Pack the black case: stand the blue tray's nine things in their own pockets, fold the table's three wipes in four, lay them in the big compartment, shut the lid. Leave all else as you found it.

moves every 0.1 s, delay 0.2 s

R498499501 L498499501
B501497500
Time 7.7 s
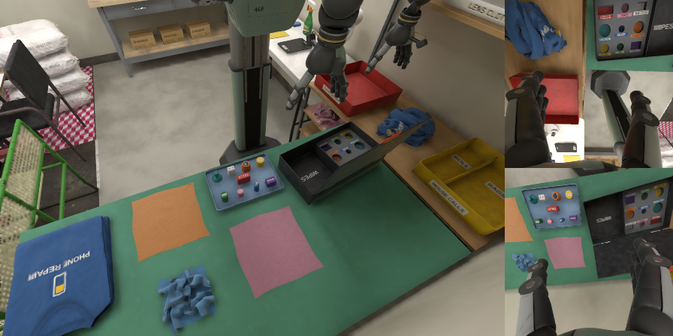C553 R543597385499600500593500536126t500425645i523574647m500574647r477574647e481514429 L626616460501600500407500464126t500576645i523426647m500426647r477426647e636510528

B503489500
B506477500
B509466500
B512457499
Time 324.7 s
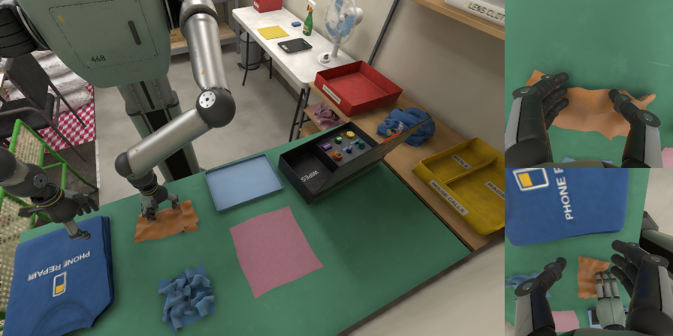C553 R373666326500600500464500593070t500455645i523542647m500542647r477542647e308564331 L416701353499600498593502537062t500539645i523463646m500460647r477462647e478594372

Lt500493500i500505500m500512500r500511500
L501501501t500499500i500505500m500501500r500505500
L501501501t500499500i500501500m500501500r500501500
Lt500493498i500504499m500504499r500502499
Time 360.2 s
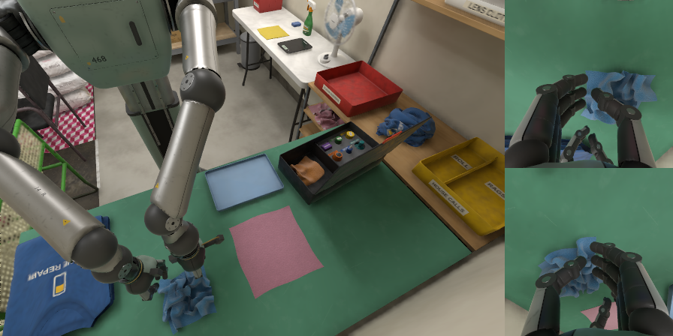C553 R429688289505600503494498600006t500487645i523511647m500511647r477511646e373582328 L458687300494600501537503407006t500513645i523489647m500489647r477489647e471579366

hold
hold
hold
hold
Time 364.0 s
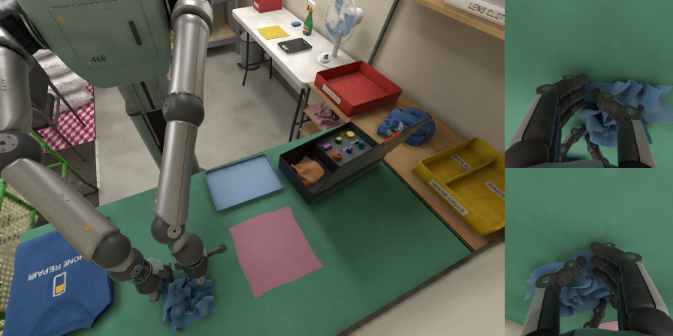C553 R430701289505600499494501600006t500487645i523511647m500511647r477511646e377590332 L459701299494600500536503407006t500512645i523489647m500489647r477489647e458595370

L499500505
hold
R499501501t500501501m500501500
Ri500501501
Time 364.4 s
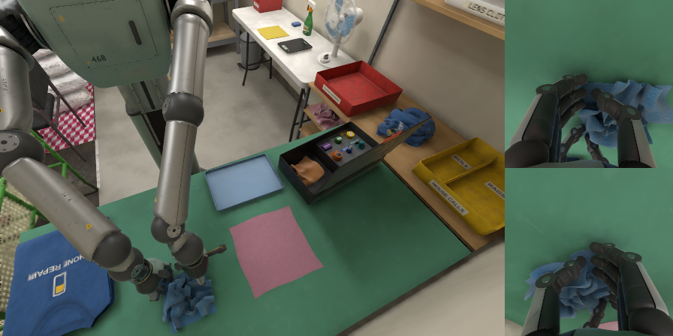C553 R430701289505600499494501600006t500487645i523510646m500510647r477511646e377591332 L459701299494600500536502407006t500512645i523489647m500489647r477489647e458595370

hold
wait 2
R497501502i500501500 L500501506
R494501503500499500500 L500501508
R490501504500498500500t500499499 L500501511501500500500
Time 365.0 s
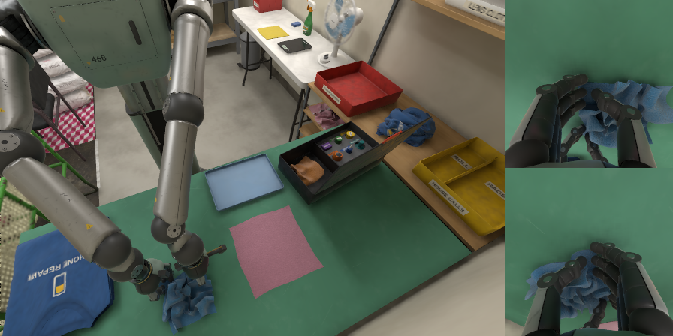C553 R430701289505600499494501600006t500488645i523511647m500511647r477511646e377591332 L459701299494600500536502407006t500513645i523489647m500489647r477489647e458595370

R487501505500496500500 L500501515
R485501505500496500500 L501501518
R485501505500496500500i500502501 L501501518
R486501506500496500500 L501501517t500496499
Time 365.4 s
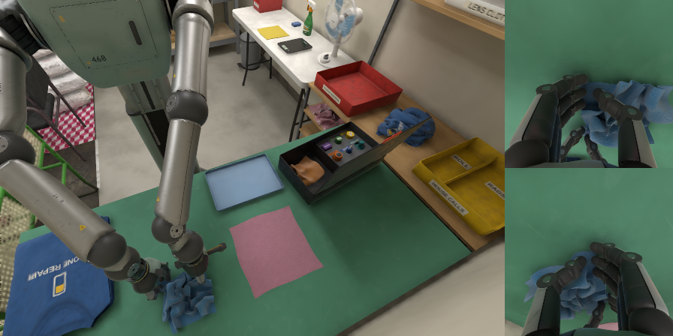C553 R427701290505600499491501600006t500488645i523510646m500511647r477511646e373590330 L458701300494600500536502407009t500515646i523489647m500489647r477489647e462592369

R485501506500495500500 L500501517
R484501505500495500500 L500501516t500495499
R485501506500496500500i500504502 L499501515
R485502507500496500500 L499501515t500495499
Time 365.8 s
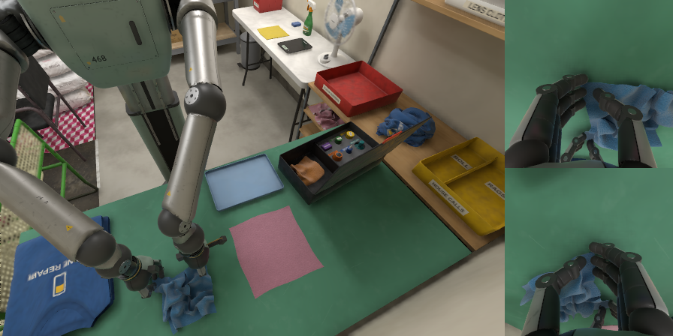C553 R421701292506600499484502599006t500487645i523509646m500510646r477511646e365588327 L458700305494600500536502407008t500515646i523489647m500489647r477489647e473588369

R486502507501496500500 L499501514
R486502508501497501500i500505503 L498501514
R486502509500498500500i500506503m500502501 L498501514t500497499
R486502510500497500500 L498501514
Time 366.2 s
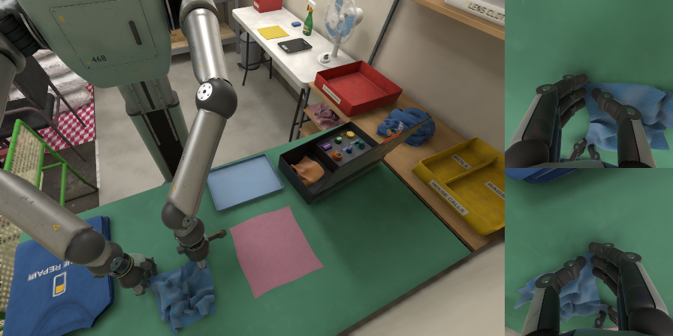C553 R416701293506600500478501598006t500487645i523509645m500510646r477511646e359587326 L458701310494600500536502407006t500512645i523489647m500489647r477489647e480586370

R486502510501497500500i500508503 L497501514
R487502510501497500500 L497501513t500498499
R488502510501497501500i500509503m500503501 L498501512
R490502509 L499501510
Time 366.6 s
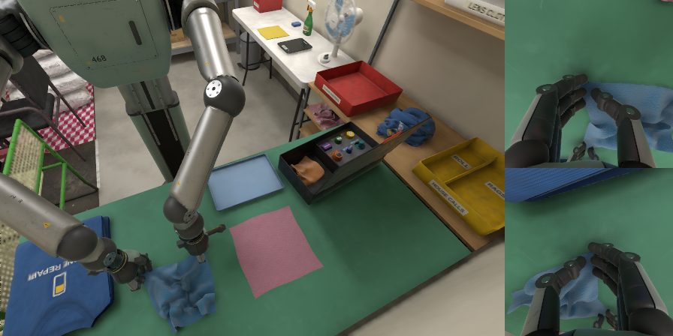C553 R411701296506600500474501597006t500487645i523508646m500510646r477511646e353586325 L457701315494600500536502407005t500512645i523489647m500489647r477489647e484585371

R492502507500499500500i500510503 L499501508t500499499
R494502505i500510503 L499501507
Ri500510504 L499501505501500500500
Ri500510504
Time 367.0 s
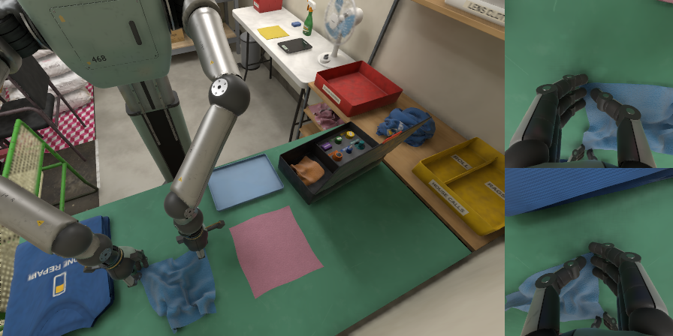C553 R407701299506600501471501596006t500487645i523509646m500510646r477511646e348586325 L456701318494600500536502407005t500511645i523490646m500489647r477489647e487585372

Ri500511504m500504501 Lt500500501i500498500
hold
R497502504501500501500i500511504m500503501 L500501504i500498501
R495502506501499501500 L499501507501500500500
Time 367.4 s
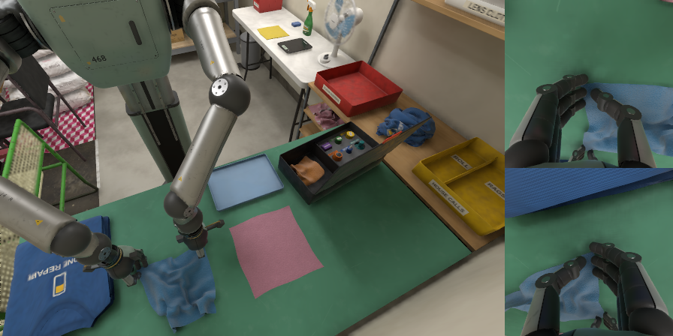C553 R407701299506600501471501596007t500487645i523510646m500511646r477511646e348585325 L456701318494600500536503407005t500512644i523490646m500489647r477489647e487585372

R494502509501498502500t500502499i500503501m500500501r500499499 L498501511501500499500t500501500i500501500
R492502512501497503500t500504498i500499500m500498499r500498499 L497502516501500498500i500501500
R491501515501496503500 L496502518502500498500t500498499
R491500515501496503500i500499500 L496502518
